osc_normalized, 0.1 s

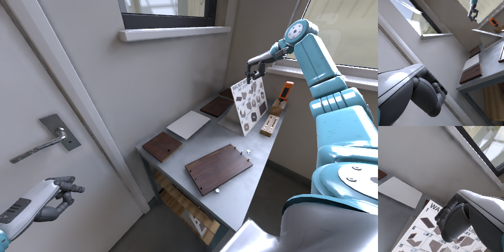R 493 -631 1085, 6 2 -100, 100 0 6, 0, tips 21 45 80, 17 48 125, 7 43 74. L 480 114 930, 38 -42 -82, -62 55 -57, 0, tips 21 -44 80, 17 -48 125, 6 -43 74. Base. Head -35 39. Camera 168 -49 1301, 63 -45 -63, -58 -82 0

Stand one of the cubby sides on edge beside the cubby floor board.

[0.063, 0.104, -0.055, 0.015, 0.018, -0.042, 1.00, 0.000, 0.000, 0.000, 0.000, 0.000, 0.000, 0.000, 0.000, 0.000, 0.085, -0.100, -0.046, -0.057, 0.064, 0.041, 1.00, 0.000, 0.000, 0.000, 0.000, 0.000, 0.000, 0.000, 0.000, 0.000, 0.000, 0.000, 0.000, 0.000, 0.000]
